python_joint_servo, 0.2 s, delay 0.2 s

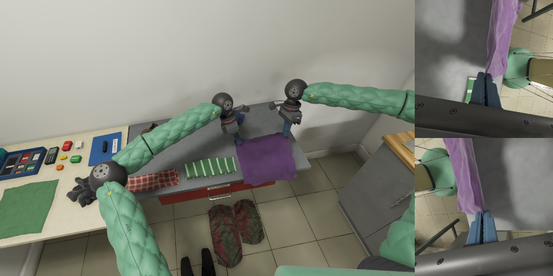R joints 120 58 -119 107 -59 87 -41, 689 -331 893, -26 17 -95, 96 -8 -27, 2. L joints 96 22 -88 94 -63 84 -28, 718 -113 893, -31 -26 -92, -94 20 26, 2. Torso joints 455. Base. Camera 145 148 1645, 64 -13 -75, -28 -96 -7
right.servo_j([2.098, 1.010, -2.070, 1.867, -1.027, 1.524, -0.720])
right.gripper.move(0.002)
left.servo_j([1.667, 0.376, -1.537, 1.632, -1.103, 1.473, -0.487])
left.gripper.move(0.002)
torso.move(0.455)
base.move(0.000, 0.000, 0.000)

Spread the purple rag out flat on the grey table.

right.servo_j([2.044, 0.962, -2.077, 1.778, -1.012, 1.529, -0.773])
right.gripper.move(0.000)
left.servo_j([1.645, 0.337, -1.561, 1.531, -1.090, 1.504, -0.560])
left.gripper.move(0.000)
